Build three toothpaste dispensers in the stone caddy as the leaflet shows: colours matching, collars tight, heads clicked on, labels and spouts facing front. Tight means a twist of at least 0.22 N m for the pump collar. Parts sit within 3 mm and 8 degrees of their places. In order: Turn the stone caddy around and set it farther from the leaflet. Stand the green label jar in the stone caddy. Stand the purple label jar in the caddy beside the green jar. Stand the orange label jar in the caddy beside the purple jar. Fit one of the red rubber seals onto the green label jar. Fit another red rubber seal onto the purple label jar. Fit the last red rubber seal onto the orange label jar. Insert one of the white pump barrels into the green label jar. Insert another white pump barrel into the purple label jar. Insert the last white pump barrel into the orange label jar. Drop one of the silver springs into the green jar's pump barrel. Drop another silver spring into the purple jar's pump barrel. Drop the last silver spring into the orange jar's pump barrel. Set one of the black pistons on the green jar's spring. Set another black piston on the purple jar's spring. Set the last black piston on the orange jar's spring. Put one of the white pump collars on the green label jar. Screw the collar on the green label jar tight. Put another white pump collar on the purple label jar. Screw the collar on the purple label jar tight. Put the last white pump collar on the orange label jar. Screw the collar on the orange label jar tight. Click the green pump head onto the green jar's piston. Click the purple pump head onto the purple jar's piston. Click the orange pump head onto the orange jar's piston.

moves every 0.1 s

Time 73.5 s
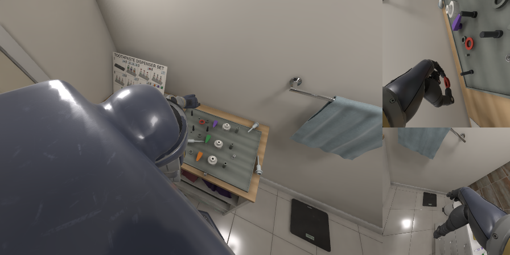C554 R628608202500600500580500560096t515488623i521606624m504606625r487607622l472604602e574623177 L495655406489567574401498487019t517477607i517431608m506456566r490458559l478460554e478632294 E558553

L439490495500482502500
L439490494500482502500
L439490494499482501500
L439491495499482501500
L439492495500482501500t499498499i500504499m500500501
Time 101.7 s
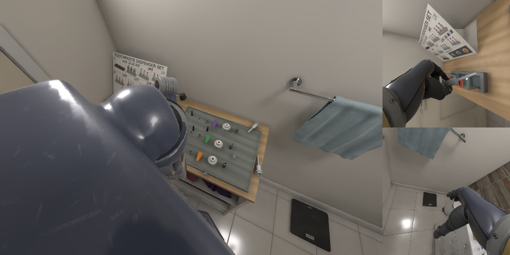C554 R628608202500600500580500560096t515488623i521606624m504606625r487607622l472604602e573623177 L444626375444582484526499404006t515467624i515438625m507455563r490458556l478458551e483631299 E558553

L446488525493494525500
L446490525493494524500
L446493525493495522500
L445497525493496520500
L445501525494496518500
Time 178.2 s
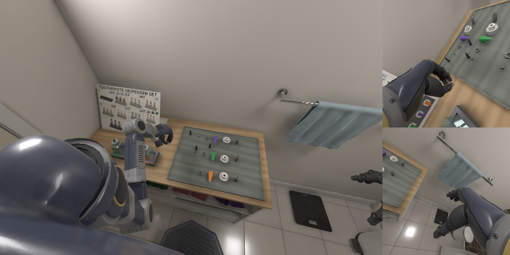C550 R623610273500600500536500593096t515488623i521606624m504606625r487607622l472604602e589625223 L465657354502600502430503428004t515463625i524444626m506444625r490458558l478459553e456635266 E526550

L449473491500513499500
L450477491500511500500
L459485493500507500500
L469493494499504500500
L483498496
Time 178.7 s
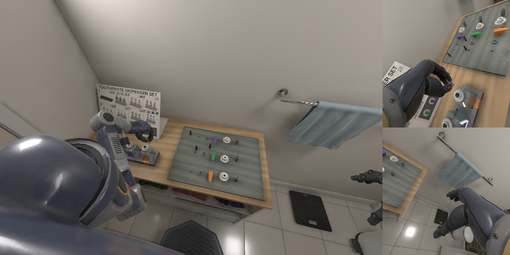C550 R623609273500600500536500593096t515488623i521606624m504606625r487607622l472604602e589625223 L444649351503600502421504439004t515463625i524444625m506444625r490458557l478459552e448633276 E526550

L495499498500500500500
hold
L500500500
hold
L498500498
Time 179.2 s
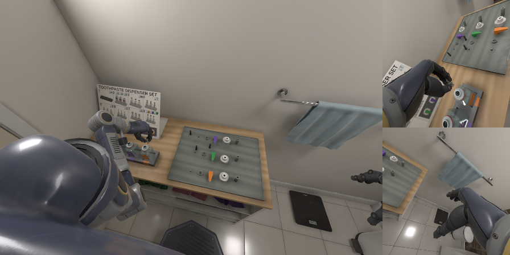C550 R623609273500600500536500593096t515488623i521606624m504606625r487607622l472604602e589625223 L444649351503600502421504439004t515463625i524444625m506444625r490458557l478459552e448633276 E526550

L490502491501500501500
L483505485503500502500
L487505489
L495504495
L499505499
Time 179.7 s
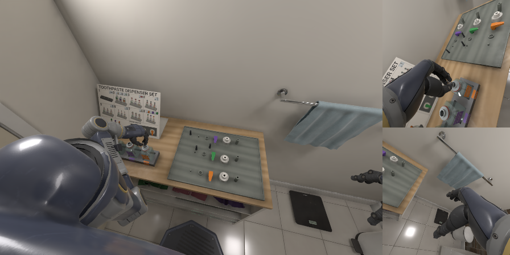C550 R623609273500600500536500593096t515488623i521606624m504606625r487607622l472604602e589625223 L439651347502600505421504439004t515463625i524444625m506444625r490458557l478459552e449634273 E526550

L500506500
hold
Lt502493498m500504498
hold
hold
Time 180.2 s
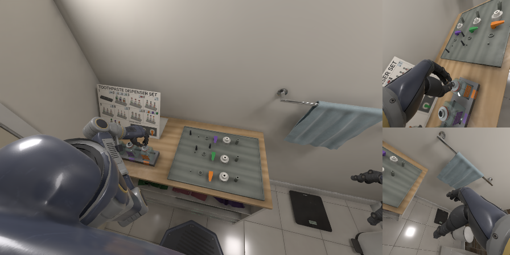C550 R623609273500600500536500593096t515488623i521606624m504606625r487607622l472604602e589625223 L439652347501600505421504439004t515463625i524444625m507445625r490458557l478459552e449634272 E526550

L500504499
L500508499
L500508499
L499506499
L499503499
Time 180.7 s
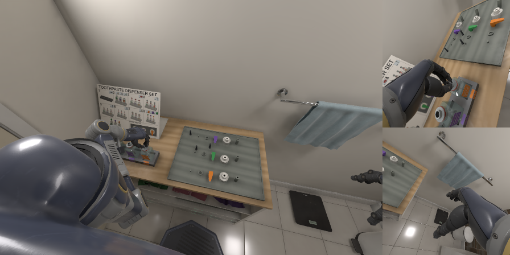C550 R623609273500600500536500593096t515488623i521606624m504606625r487607622l472604602e589625223 L439656347502600505421504439004t515463625i524444625m507445625r490458557l478459552e450634271 E526550

hold
hold
Lt501496499i499502499m500501499
L500500499500499500500t499500500i500501500m500501500
Lt500502500i500499500m500498500
L499499499500501500500t500503500i500497500m500497500
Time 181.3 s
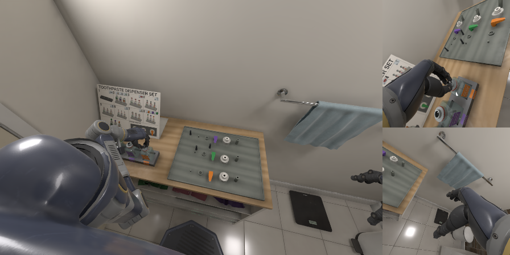C550 R623609273500600500536500593096t515488623i521606624m504606625r487607622l472604602e589625223 L439656347501600504421504438006t515464625i524443626m507444625r490458557l478459552e451634271 E526550

Lt500503500i500496500m500496500
L500497500500499500500t500507500i500492500m500492500r500500502l500500502
L501489500500499500500i500494500r500500503l500500503
L502480501500501500500r500501504l501502505
L505477504r500500504
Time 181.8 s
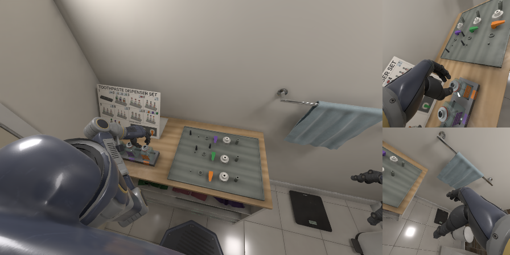C550 R623609273500600500536500593096t515488623i521606624m504606625r487607622l472604602e589625223 L439651347501600504421504439022t515472625i524435626m507435625r490458561l478460556e449634273 E526550

L508481506r500500502l500500502
L506489504r500500502l500500502
L502496500r500500502
L500499499
Lr500501501
Lr500501501
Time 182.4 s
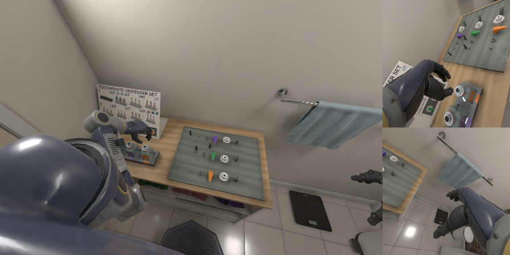C550 R623609273500600500536500593096t515488623i521606624m504606625r487607622l472604602e589625223 L442646349501600504421504439022t515472625i524434626m507435625r490459565l479461559e448633276 E526550

Lt500504500i500494501m499503498
Lt499516502i497481503m498515486
Lt500530501i494469501m499522467
Lt501533498i495469497m501517461r500500501
Lt501524496i494481495m501506470
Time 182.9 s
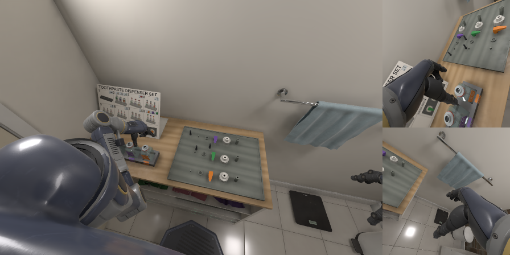C550 R623609273500600500536500593096t515488623i521606624m504606625r487607622l472604602e589625223 L442646349501600504421504439061t515505625i519400626m506458586r490459566l479461559e448633275 E526550

hold
Lm500500495
Lm500499496
L501499500t500496501i500504500
L510496507500498500500t500488501i500511500
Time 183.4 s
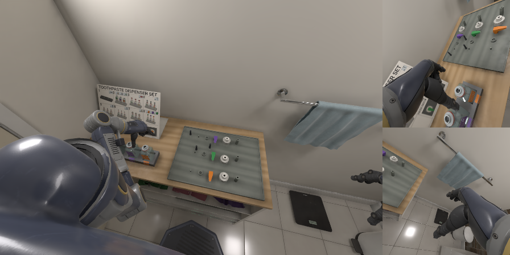C550 R623609273500600500536500593096t515488623i521606624m504606625r487607622l472604602e589625223 L442646350501600504421504439065t515510624i515403626m506457575r490459566l479461559e448633276 E526550

L522496516500496500500t500486501
L533503524500494500500t500488498i500506497
L541512529499492500500t500490492i500509486
L544519531499490500500t500488484i500512482
L544521532500489500500t500490485i501510486
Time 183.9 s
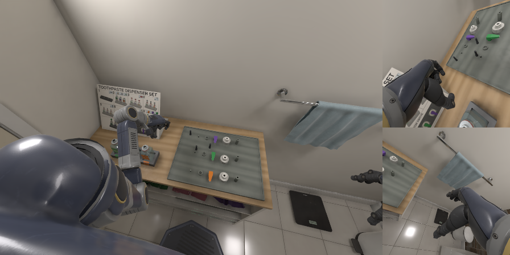C550 R623610273500600500536500593096t515488623i521606624m504606625r487607622l472604602e589625223 L463652365501600502431502428033t516487613i516422610m506457575r490459566l479461559e450633278 E526550

L544523532500489500500t501489490i502510494
L543524531500489500500t501489496i501510499
L542526530500489500500t501489499i500505500
L542527530500489500500i501505501
L541528530500490500500t499503500i500501500m500500499r500500499
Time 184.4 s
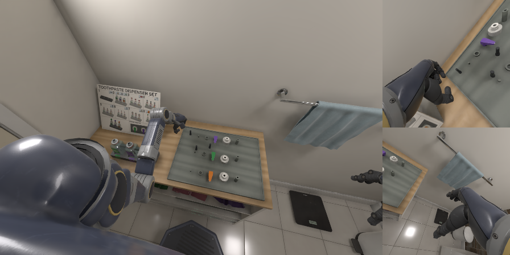C550 R623609273500600500536500593096t515488623i521606624m504606625r487607622l472604602e589625223 L487666382500600500447500415013t517473607i517432608m506457575r490459566l479461559e454631286 E526550

L538528527500492500500t500505500i500502500r500501500
L529525521501494500500t501500500
L519521514t501497500i500501500
L509512506t500495500m500500501
L502504501t500499499i501503499m500499500r500499499
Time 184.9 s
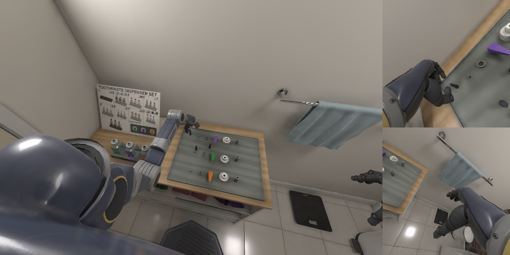C550 R622610272500600500536500593096t515488623i521606624m504606625r487607622l472604602e589625222 L499676391500600500453500412013t517473607i517433608m506457574r490460566l479461559e458627295 E526550

Lt500498500i500501500r500499500
Lt500499499i500502499m500500499r500500499
Lt500499500i500499500m500500501r500500501
Li500499500
L499502499m500500501
L499507498499499500500
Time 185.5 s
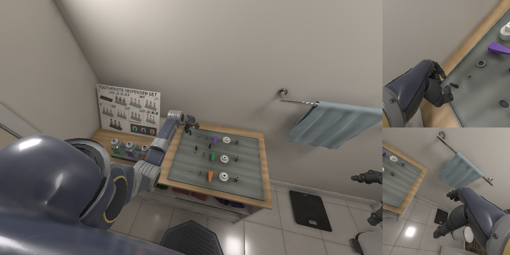C550 R622610272500600500536500593096t515488623i521606624m504606625r487607622l472604602e589625222 L498678391500600500453500412012t517472606i518434607m506456574r490460566l479461559e459627295 E526550

L499512498
L499515499
L500514499
L500511499
L499507499
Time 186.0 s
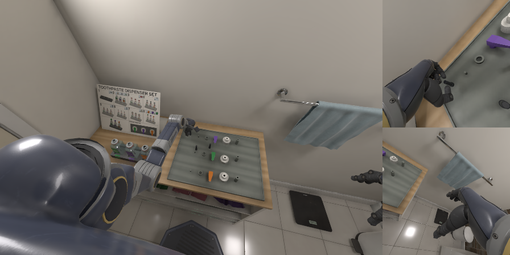C550 R622609272500600500536500593096t515488623i521606624m504606625r487607622l472604602e589625222 L498685390500600500453500412012t517472606i518434607m506456574r490460566l479461559e459627295 E526550

hold
hold
hold
Lt500495500i500505500
hold
Li500505500
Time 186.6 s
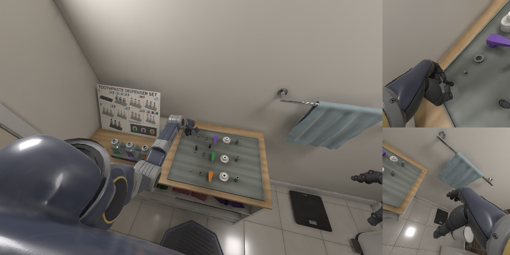C550 R622609272500600500536500593096t515488623i521606624m504606625r487607622l472604602e589625222 L498685390500600500453500412006t517468606i518438608m506456574r490460566l479461559e459627295 E526550

Li500505500
Lt500499500i500505500
Lt500498500i500505500
Lt500497500i500505500
Lt500499500i500501500
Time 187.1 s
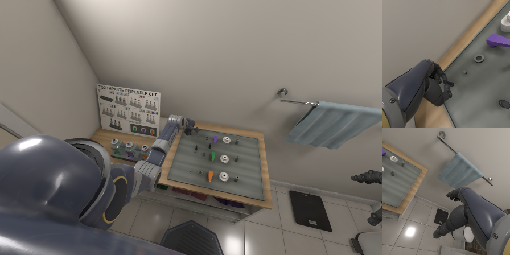C550 R622609272500600500536500593096t515488623i521606624m504606625r487607622l472604602e589625222 L498685390500600500453500412000t517465607i518443609m506456574r490460566l479461559e459627295 E526550

Lt501500499i501502498m500500499r500500499
Lm500500497r500500497l500500498
Lt500498499i500503499
Lm500500497r500500497l500500497
Lm500500497r500500497
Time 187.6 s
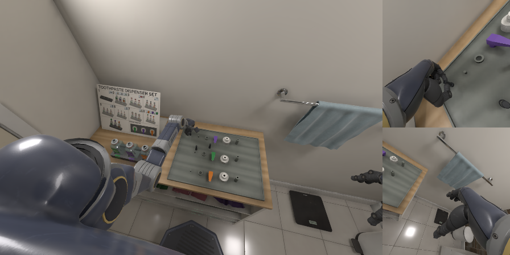C550 R622610272500600500536500593096t515488623i521606624m504606625r487607622l472604602e589625222 L498685390500600500453500412001t517466606i519444608m506456571r490460563l478460556e459627295 E526550

L499493494t500497499r500499498
L498481484m500500498r500499498
L486473475
L467471469501499499500
L452472468
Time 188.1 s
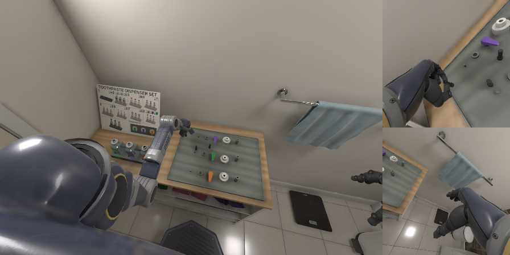C550 R622610272500600500536500593096t515488623i521606624m504606625r487607622l472604602e589625222 L489674379501600501454501411000t517465606i519444608m506456568r490459561l478461556e456632284 E526550

L445475471500499500500
L442477475500498500500
L440479478
L438480481500499499500
L437481482500498499500
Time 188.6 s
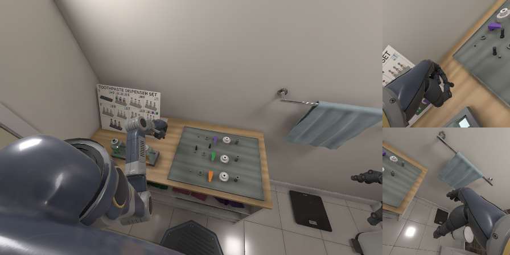C550 R623610273500600500536500593096t515488623i521606624m504606625r487607622l472604602e589625223 L457661367502600503457503410000t517465606i519444608m506456568r490459561l478461556e454634271 E526550

L437482484500498500500
L436483486501498500500
L435484488e483496514
L435486490500499500500
L435487494500498500500
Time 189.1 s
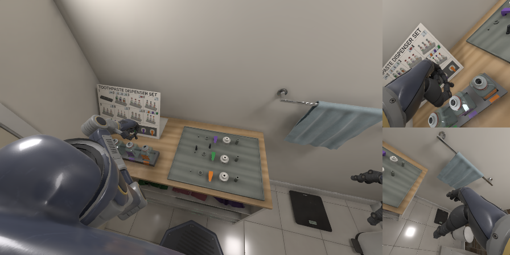C550 R623610273500600500536500593096t515488623i521606624m504606625r487607622l472604602e589625223 L421653361502600504460505408000t517465606i519444608m506456568r490459561l478461556e448633277 E526550

L436489498
L443494503500499500500
L456499509
L473501510
L489500505
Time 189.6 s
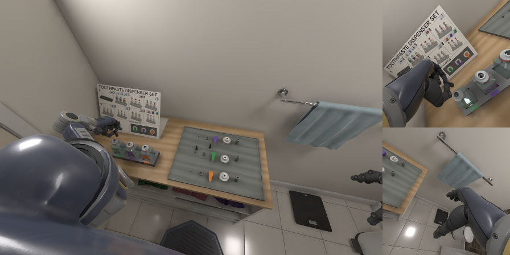C550 R623609273500600500536500593096t515488623i521606624m504606625r487607622l472604602e590625223 L398651364503600504461505408000t517465606i519444608m506456568r490459561l478461556e435626288 E526550

hold
hold
L501499499501500500500
L500500499
hold
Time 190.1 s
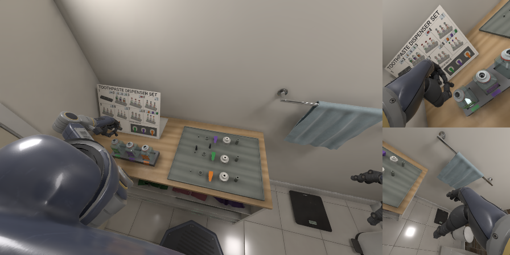C550 R623609273500600500536500593096t515488623i521606624m504606625r487607622l472604602e589625223 L398651364502600505461505408000t517465606i519444608m506456568r490459561l478461556e434626288 E526550

L497501492
L493503481499500501500
L492504480
L496503489
L500504497
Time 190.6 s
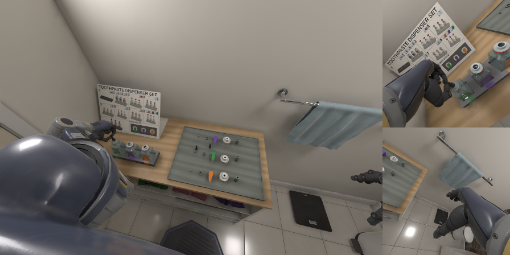C550 R623609273500600500536500593096t515488623i521606624m504606625r487607622l472604602e589625223 L395653358501600504461504408000t517465606i519444608m506456568r490459561l478461556e435627286 E526550

L500505499
L500505499
hold
hold
hold
hold
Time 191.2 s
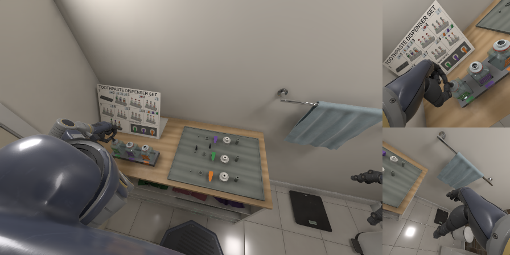C550 R623609273500600500536500593096t515488623i521606624m504606625r487607622l472604602e589625223 L395655358502600504461504408000t517465606i519444608m506456568r490459561l478461556e435627285 E526550

L500501500
L500503500
L500503499
L500502498
L500501499
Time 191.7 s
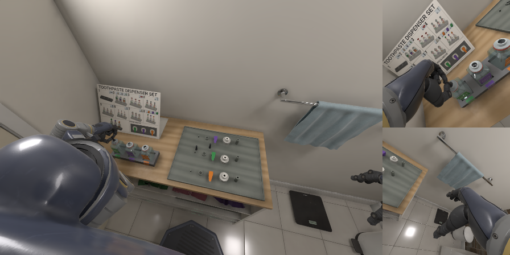C550 R623609273500600500536500593096t515488623i521606624m504606625r487607622l472604602e589625223 L395657358501600504461504408000t517465606i519444608m506456568r490459561l478461556e435628285 E526550

L500500499t501498499l501499499
hold
hold
hold
hold
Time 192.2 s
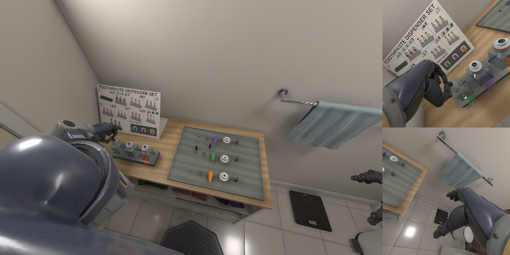C550 R623610273500600500536500593096t515488623i521606624m504606625r487607622l472604602e589625223 L395657358501600504461504408000t518465606i519444608m506456568r490459560l479460555e435628285 E526550

L500500498
hold
hold
hold
Lt500499500
L500500499500499500500t499500500i500501500
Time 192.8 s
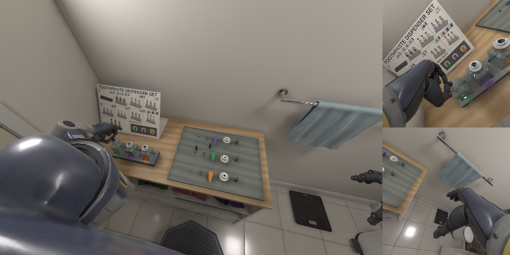C550 R623610273500600500536500593096t515488623i521606624m504606625r487607622l472604602e589625223 L395657358501600504461504408000t517466606i519444608m506456568r490459560l479460555e435628285 E526550

Lt500502500i500498500
L501500499500501500500t500503500i499497500
L500500499500500500500t501505502i500496500
L501497499t500507501i499491500m500500502r500500501l500500501
L508489499500502500500t500503500m500501503r500501503l500500502
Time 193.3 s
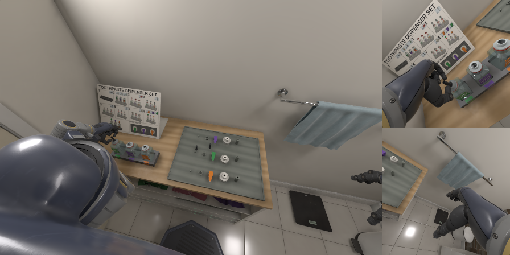C550 R623609273500600500536500593096t515488623i521606624m504606625r487607622l472604602e590625223 L396656358502600504462504408011t517472607i518436608m506456569r490459561l479460555e436628285 E526550

L518482499500505500500t500501499m500500504r500501504
L535488500500509500500m500500504r500501503l500500502
L551498501500513500500r500500502
L558504502500515500500r500500502l500500502
L559507502499517500500
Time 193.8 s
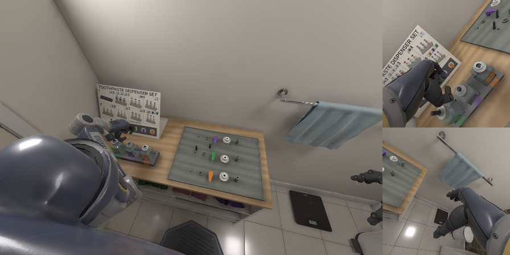C550 R623610273500600500536500593096t515488623i521606624m504606625r487607622l472604602e589625223 L420653359502600503442503418012t518472606i517433608m506457574r490460566l479460558e442630282 E526550

L559509501499519500500l500501501
L558510501500520500500
L558511501500520500500
L558511502500520500500l501500501
L558512502499521500500
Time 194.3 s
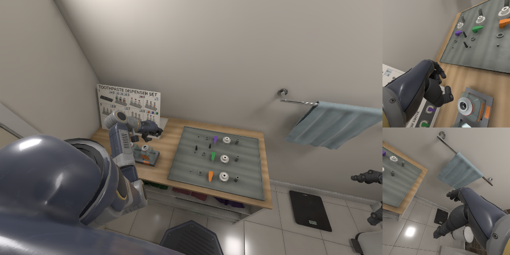C550 R623610273500600500536500593096t515488623i521606624m504606625r487607622l472604602e589625223 L453660360501600501416502446012t518472606i517433608m506457574r490460566l479461559e449632279 E526550

L558513502500521500500
L557513502500520500500
L557514501500519500500
L557515501500518500500e502496513
L557515501500517500500
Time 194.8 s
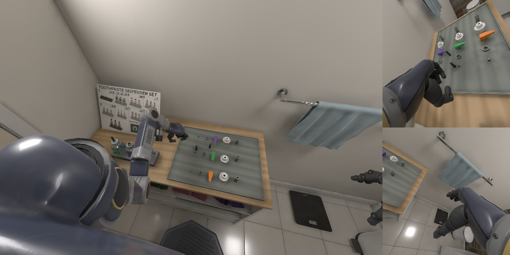C550 R622610273500600500536500593096t515488623i521606624m504606625r487607622l472604602e589625223 L485668361500600499402500481012t518472606i517433608m506457574r490460566l479460560e451631284 E526550

L555516501501515500500
L552517502501512500500
L541517501500507499500
L529515501
L514508500501500499500
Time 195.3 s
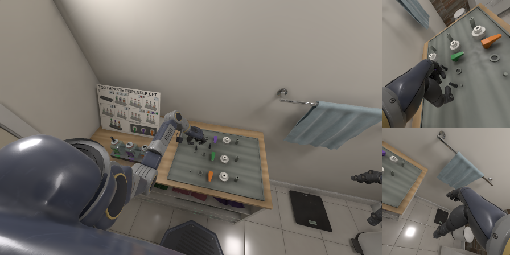C550 R622610272500600500536500593096t515488623i521606624m504606625r487607622l472604602e589625222 L508677361500600499400500497012t518472606i517433608m506457574r490460566l479460560e455628293 E526550

L503501500
hold
hold
hold
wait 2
L498499500
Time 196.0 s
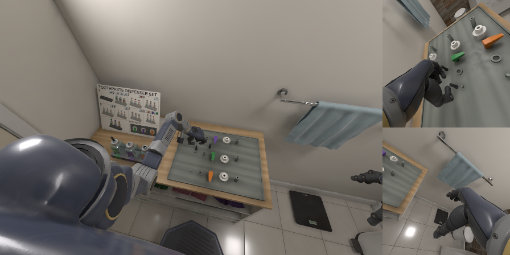C550 R622610272500600500536500593096t515488623i521606624m504606625r487607622l472604602e589625222 L508677362500600500400500497012t518472606i517433608m506457574r490460566l479460560e456628293 E526550

hold
hold
hold
L499505499
L499511498
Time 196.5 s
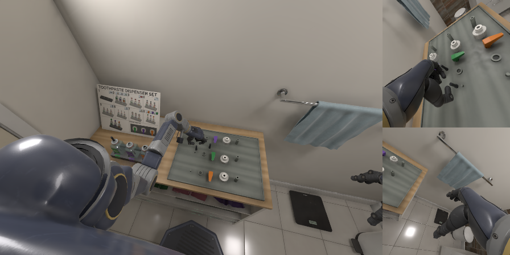C550 R622610272500600500536500593096t515488623i521606624m504606625r487607622l472604602e589625223 L508678362500600500400500497012t518472606i517433608m506457574r490460566l479460560e456628293 E526550

L499514498
L499515499
L499513499
L500509499
L500504499
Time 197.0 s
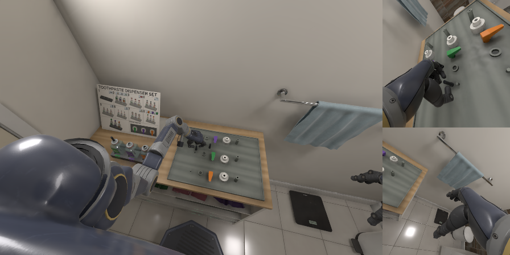C550 R622610272500600500536500593096t515488623i521606624m504606625r487607622l472604602e589625222 L508685361500600500400500497012t518472606i517433608m506457574r490460566l479460560e456628292 E526550

hold
hold
Lt500495500i501506499
hold
Li501505500
Li500505500
